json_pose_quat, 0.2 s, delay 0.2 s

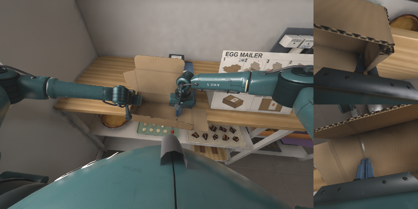R 470 -69 855, -7 1 -100, 7 100 0, 2. L 512 168 879, 59 -5 -81, 8 100 0, 10. Base. Head 6 50. Camera 100 8 1356, 64 7 -76, 10 -99 0
{"right": {"position": [0.470, -0.069, 0.855], "rotation": [0.035, -0.034, -0.999, -0.003], "gripper": 0.002}, "left": {"position": [0.512, 0.168, 0.879], "rotation": [0.308, 0.036, 0.951, -0.012], "gripper": 0.010}, "base": [0.000, 0.000, 0.000], "head": [0.103, 0.874]}

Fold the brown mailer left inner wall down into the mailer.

{"right": {"position": [0.465, -0.071, 0.834], "rotation": [0.060, -0.029, -0.998, -0.004], "gripper": 0.000}, "left": {"position": [0.513, 0.170, 0.852], "rotation": [0.302, 0.027, 0.953, -0.010], "gripper": 0.008}}
